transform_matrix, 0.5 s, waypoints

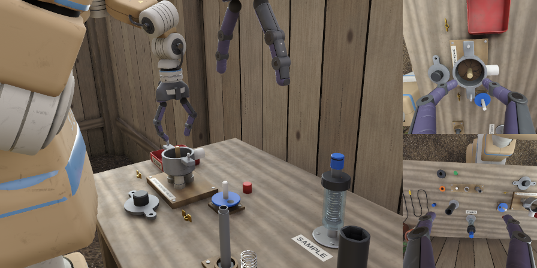R 343 -177 1216, 0 0 -100, 0 100 0, 126, tips 0 -74 146, 0 74 147. L 403 241 988, 0 0 -100, 100 0 0, 47, tips 0 32 146, 0 -32 147. Base. Camera 37 -594 1296, 44 83 -33, 87 -49 -6
right matrix: -1.000 -0.001 -0.002 0.343 -0.001 1.000 -0.002 -0.177 0.002 -0.002 -1.000 1.216; gripper: 0.126; thumb: 0.000 -0.074 0.146; index: 0.000 0.074 0.147
left matrix: 0.003 1.000 -0.002 0.403 1.000 -0.003 -0.002 0.241 -0.002 -0.002 -1.000 0.988; gripper: 0.047; thumb: 0.000 0.032 0.146; index: 0.000 -0.032 0.147
base: 0.000 0.000 0.000

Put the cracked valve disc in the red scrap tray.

left matrix: 0.002 1.000 0.001 0.403 1.000 -0.002 -0.002 0.242 -0.002 0.001 -1.000 0.973; gripper: 0.035; thumb: 0.000 0.026 0.146; index: 0.000 -0.025 0.147
